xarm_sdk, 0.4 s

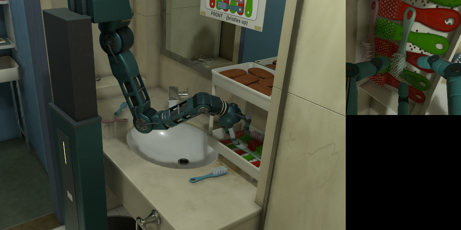R 412 -373 135, 46 -14 -88, -80 37 -48, 52, tips 0 -35 152, 30 17 152, -30 17 153. Base. Camera -636 -1215 855, 57 69 -43, 78 -63 3
arm.set_servo_cartesian([412.1, -373.2, 134.7, -151.5, 3.6, -113.0])
arm.set_gripper_position(300)
arm.move_thumb(0.0, -34.8, 152.3)
arm.move_index(29.6, 17.1, 152.2)
arm.move_middle(-29.7, 17.1, 152.6)
base.move(0.0, 0.0, 0.0)

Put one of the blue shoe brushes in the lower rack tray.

arm.set_servo_cartesian([339.5, -377.7, 134.8, -158.7, 3.0, -126.9])
arm.set_gripper_position(301)
arm.move_thumb(0.0, -34.9, 152.2)
arm.move_index(29.5, 17.5, 152.2)
arm.move_middle(-29.6, 17.5, 152.6)
base.move(0.1, 0.0, 0.0)
